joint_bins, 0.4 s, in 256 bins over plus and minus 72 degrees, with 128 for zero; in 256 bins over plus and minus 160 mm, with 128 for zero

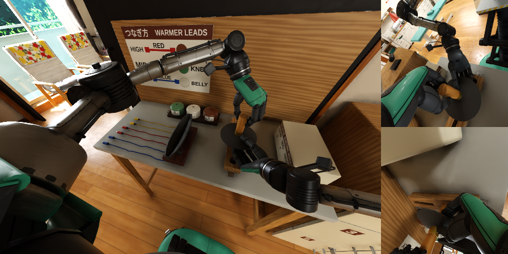R joints 95 50 -116 132 10 -47 -103, 471 -16 92, 76 64 3, 9 -6 -99, 11, tips 14 26 124, 21 53 125, 4 53 124, -12 49 122, -28 50 110. L joints 97 26 -81 77 120 -83 -69, 496 5 174, 3 1 -100, 49 87 2, 18, tips 15 -31 124, 20 -68 126, 4 -61 124, -12 -60 121, -28 -62 110. Torso joints 232. Base. Camera 139 33 466, 64 30 -70, 38 -92 -5

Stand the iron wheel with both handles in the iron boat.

128 128 128 128 128 128 128 0 129 129 128 128 129 129 129 127 128 128 128 128 128 128 128 139 93 110 84 132 80 42 7 129 128 129 129 129 128 128 128 128 128 129 128 128 129 128 128 128 128 128
